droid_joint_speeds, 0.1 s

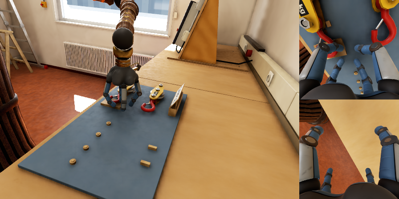R joints 1 98 86 119 82 90 139, 353 -671 1252, 1 -1 -100, 17 -99 1, 195, tips 0 -110 179, 109 0 179, 0 109 179, -109 0 179. L joints 36 87 -112 114 -103 72 101, 574 96 1006, 0 0 -100, 94 35 0, 55, tips 0 37 179, 37 0 179, 0 -37 179, -37 0 179. Torso joints 494. Base. Camera 771 -603 1416, -9 88 -47, 99 15 8

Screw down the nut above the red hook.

[0.00, 0.00, 0.00, 0.00, 0.00, 0.00, 0.00, 0.00, 0.000, 0.000, 0.000, 0.000, 0.000, 0.000, 0.000, 0.000, 0.000, 0.000, 0.000, 0.000, 0.04, 0.16, 0.18, 0.09, 0.20, 0.11, 0.01, 0.82, 0.000, 0.004, -0.009, -0.007, -0.003, -0.013, 0.000, 0.010, -0.014, 0.006, 0.000, -0.014, 0.000, 0.000, 0.000, 0.00]
